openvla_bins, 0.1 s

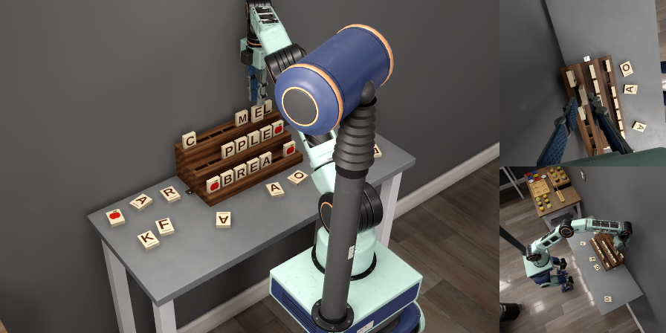R 22 -212 1938, -1 78 62, 60 50 -62, 26. Base. Camera 1245, 0 -78 -62

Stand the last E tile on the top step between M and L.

128 130 129 128 127 127 48 128 128 128
